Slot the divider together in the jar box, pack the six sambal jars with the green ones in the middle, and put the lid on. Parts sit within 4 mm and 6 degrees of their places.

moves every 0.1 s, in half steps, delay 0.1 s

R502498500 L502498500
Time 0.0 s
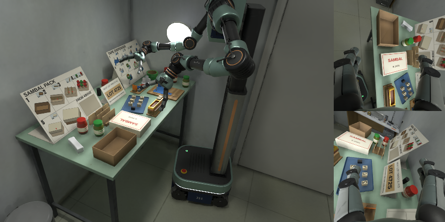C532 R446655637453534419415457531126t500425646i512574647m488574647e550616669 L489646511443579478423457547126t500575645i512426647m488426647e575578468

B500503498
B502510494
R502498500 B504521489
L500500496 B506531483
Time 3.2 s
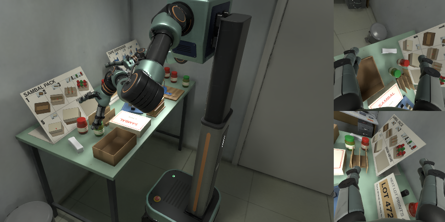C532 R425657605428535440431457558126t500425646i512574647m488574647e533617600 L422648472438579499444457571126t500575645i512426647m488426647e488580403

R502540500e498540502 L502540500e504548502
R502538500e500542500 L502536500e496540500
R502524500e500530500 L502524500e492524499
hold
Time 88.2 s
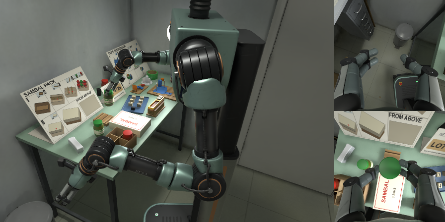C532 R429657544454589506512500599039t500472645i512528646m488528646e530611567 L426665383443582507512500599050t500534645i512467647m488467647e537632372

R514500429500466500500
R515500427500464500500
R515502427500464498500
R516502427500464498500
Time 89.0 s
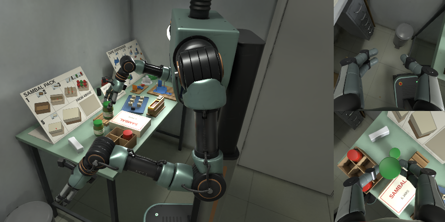C532 R434660513458589483461499592039t500472645i512528646m488528646e534630537 L426665383443582507512500599050t500534645i512467647m488467647e537632372

R514508429500464498500
R514508429500464500500
R514508435500468500500
R513508443500472500500
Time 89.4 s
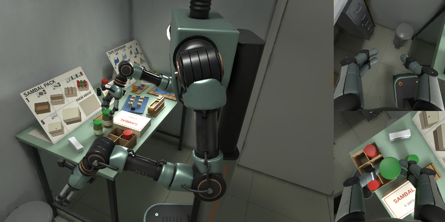C532 R437662497464589473438499578039t500472645i512528646m488528646e533634517 L426665383443582507512500599050t500534645i512467647m488467647e537632372

R510508455500476500500
R507504466500482500500
R506502476500488498500
R505500488
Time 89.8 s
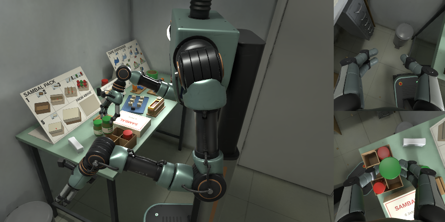C532 R439664488469590468426499567039t500472645i512528646m488528646e532635505 L426665383443582507512500599050t500534645i512467647m488467647e537632372

hold
hold
hold
hold
R502498502
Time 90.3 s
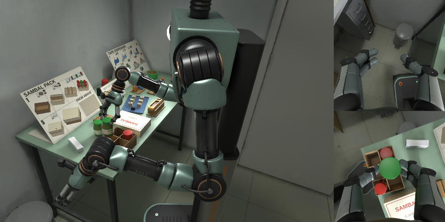C532 R439664487470590467425500566039t500472645i512528646m488528646e532635504 L426665383443582507512500599050t500534645i512467647m488467647e537632372

R502500504
hold
hold
hold
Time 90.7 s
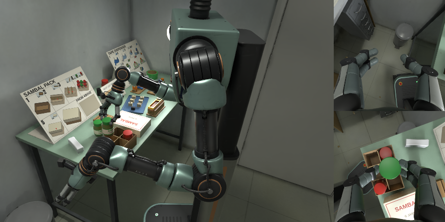C532 R439664487470590467425500567039t500472645i512528646m488528646e532635505 L426665383443582507512500599050t500534645i512467647m488467647e537632372

hold
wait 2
R505516507
R509534509502502500500
R509540509
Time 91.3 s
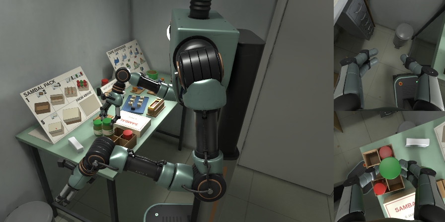C532 R440668488471590468426499567039t500472645i512528646m488528646e534635507 L426665383443582507512500599050t500534645i512467647m488467647e537632372

R504536502
R502542500
R502550500
R502558502
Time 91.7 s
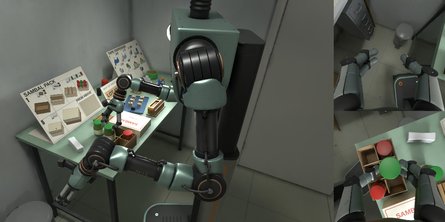C532 R440678488470590468426499567039t500472645i512528646m488528646e536634507 L426665383443582507512500599050t500534645i512467647m488467647e537632372

R502556502
R504544500
R504528500
R502512500
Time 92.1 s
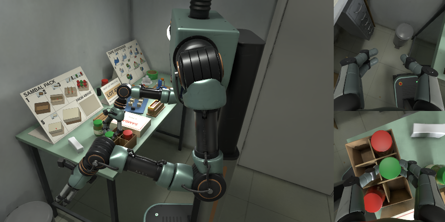C532 R440688488470590468426499567039t500472645i512528646m488528646e537634508 L426665383443582507512500599050t500534645i512467647m488467647e537632372

hold
hold
R502500500t500523492i500480494m500480494
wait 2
Rt500518495i500485496m500485496
Rt500506499i500495499m500495499
Rt500499500i500501500m500501500
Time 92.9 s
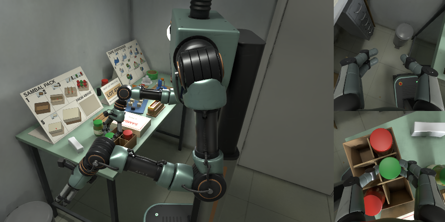C532 R440689488470590468426499567042t500470645i512529647m488530646e537634508 L426665383443582507512500599050t500534645i512467647m488467647e537632372

Rt500498500i500502500m500502500
Rt500497500i500503500m500503500
Rt500497500i500503500m500503500
Ri500503500m500503500
Rt500498500i500502500m500501500
R502494500m500501500 L502494500
R502472502 L502474500
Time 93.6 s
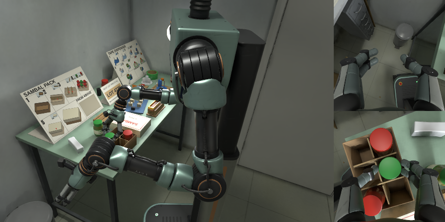C532 R440689488470590468426499567049t500467645i512533647m488533646e537634508 L426665383443582507512500599050t500534645i512467647m488467647e537632372

R500446504500502500500t500499500 L502452500
R495424514498510502500 L502444502
R488414525495518506500 L502450502
R483430537495526508500 L502472500
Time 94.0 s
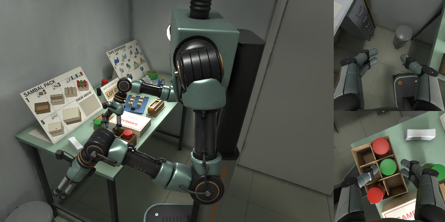C532 R438674491466589470431499572050t500466645i512533647m488533646e537634511 L426655383443582507512500599050t500534645i512467647m488467647e534632368

R478446544493534507500
R476454548493536509500
R474456548493536509500 L502498502
R474458548495538508500
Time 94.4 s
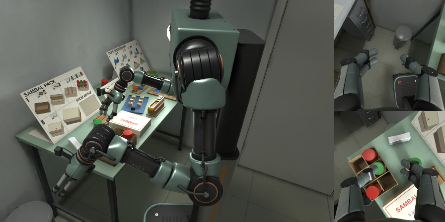C532 R432664501454585476452499588050t500466645i512533647m488533646e536633523 L426654383443582507512500599050t500534645i512467647m488467647e534631368

R474460548495538508500
R476462544497536508500
R478468540497532506500
R483476531500524504500
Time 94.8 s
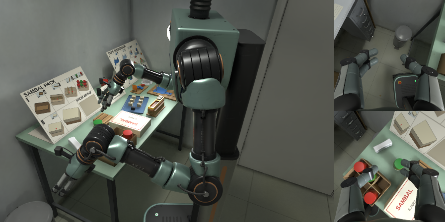C532 R427656511445582487477500597050t500466645i512533647m488533646e534632532 L426654383443582507512500599050t500534645i512467647m488467647e534632368

R490482521500518502500
R497490512
hold
R502498500
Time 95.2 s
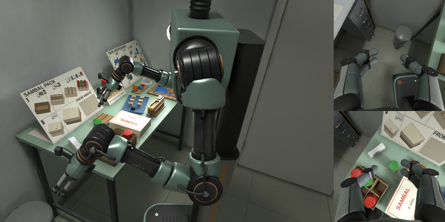C532 R425654514443582491484500599050t500466645i512533647m488533646e532631534 L426654383443582507512500599050t500534645i512467647m488467647e534632368

hold
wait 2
B500498498
B501492491
B502483482
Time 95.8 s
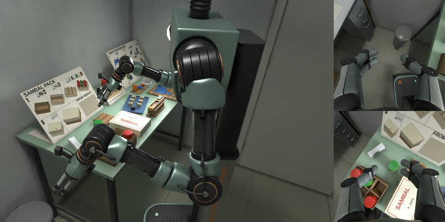C532 R426654516443582492485499599050t500466645i512533647m488533646e533631535 L426654385443582508513500599050t500534645i512467647m488467647e533632369

B502473472
B502464462
B503457453
B503450446
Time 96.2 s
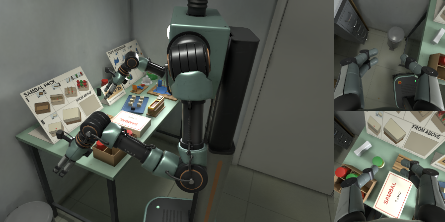C532 R432654543443582498496499600050t500466645i512533647m488533646e541631550 L418654413444582514524500597050t500534645i512467647m488467647e523632386

B503444440
B503438434
B503436430
B503431425
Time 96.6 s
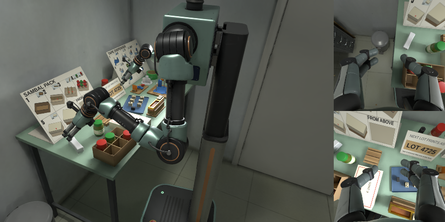C532 R451654588444582509516499599050t500466645i512533647m488533646e560631574 L412654463448582524542500591050t500534645i512467647m488467647e510631416

B502431425
B502429424
B502432426
B503433427
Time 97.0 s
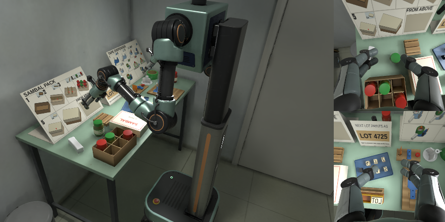C532 R485654635447582521537500593050t500466645i512533647m488533646e587631596 L419654522455582535562501579050t500534645i512467647m488467647e503631453

B503436430
B503441436
B503446441
B503451448
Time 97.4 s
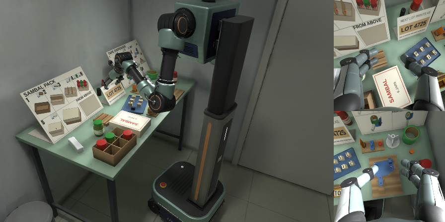C532 R521654669452582531555500584050t500466645i512533647m488533646e614631611 L434654571462582543576501565050t500534645i512467647m488467647e503632487

L501498494 B502460456
B502468465
B502477474
B502485484
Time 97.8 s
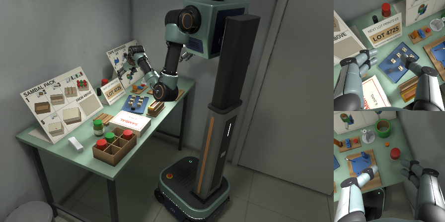C532 R545654684456582536564500577050t500466645i512533647m488533646e630631616 L448653597467582547583501557050t500534645i512467647m488467647e506631505

hold
hold
hold
hold
